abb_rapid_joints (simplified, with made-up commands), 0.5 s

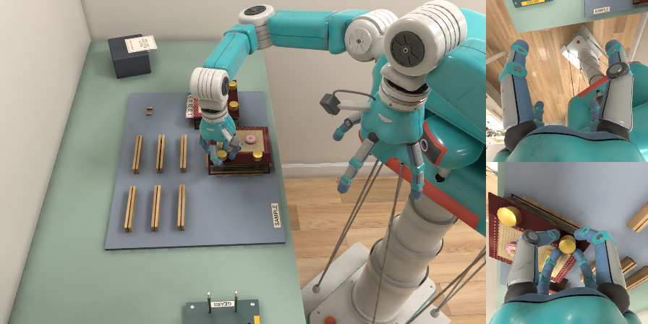R joints 11 71 -12 116 80 -96 89, 337 -423 73, -6 11 -99, 55 -83 -12, 33, tips 0 -24 123, 24 0 123, 0 23 123, -23 0 123. L joints 118 25 -65 83 -63 102 -1, 352 -36 396, 0 0 -100, 0 -100 0, 126, tips 0 73 123, 73 0 123, 0 -73 123, -73 0 123. Torso joints 444. Base. Camera 797 151 883, -45 -48 -75, -76 65 3
T_ROB_R: MoveAbsJ [11.2,71.3,-11.8,116.1,79.9,-96.0,89.3], v10, fine, tool0;
T_ROB_R: g_MoveTo 33.1;
T_ROB_R: Set_thumb [0.0,-23.5,123.4];
T_ROB_R: Set_index [23.6,0.0,123.3];
T_ROB_R: Set_middle [0.0,23.0,123.3];
T_ROB_R: Set_ring [-22.8,0.0,123.4];
T_ROB_L: MoveAbsJ [117.7,24.9,-64.5,82.6,-63.5,102.2,-1.4], v10, fine, tool0;
T_ROB_L: g_MoveTo 126.1;
T_ROB_L: Set_thumb [0.0,72.7,123.1];
T_ROB_L: Set_index [72.8,0.0,123.1];
T_ROB_L: Set_middle [0.0,-72.8,123.1];
T_ROB_L: Set_ring [-72.8,0.0,123.1];
Set_torso [443.5];
Set_base [0.0,0.0,0.0];

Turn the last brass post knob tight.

T_ROB_R: MoveAbsJ [12.6,74.9,-15.4,116.3,82.0,-92.3,23.1], v30, fine, tool0;
T_ROB_R: g_MoveTo 32.7;
T_ROB_R: Set_thumb [0.0,-22.9,123.4];
T_ROB_R: Set_index [23.4,0.0,123.5];
T_ROB_R: Set_middle [0.0,22.9,123.4];
T_ROB_R: Set_ring [-22.5,0.0,123.4];
